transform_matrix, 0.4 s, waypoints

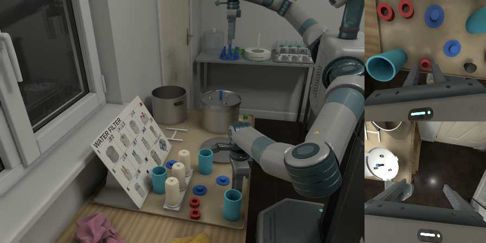R 525 -470 405, 0 0 -100, 0 -100 0, 128. L 396 361 30, 0 0 -100, 28 -96 0, 36. Base. Camera 362 1202 790, 24 -84 -48, -97 -25 -3
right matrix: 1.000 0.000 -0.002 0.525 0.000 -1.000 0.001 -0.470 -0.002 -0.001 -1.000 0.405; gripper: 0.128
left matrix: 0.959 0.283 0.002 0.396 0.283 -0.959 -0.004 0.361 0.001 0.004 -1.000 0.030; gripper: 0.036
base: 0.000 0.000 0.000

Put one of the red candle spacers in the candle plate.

right matrix: 1.000 0.000 -0.003 0.526 0.000 -1.000 0.001 -0.470 -0.003 -0.001 -1.000 0.404
left matrix: 0.959 0.282 0.002 0.421 0.282 -0.959 -0.003 0.232 0.001 0.004 -1.000 0.103; gripper: 0.026
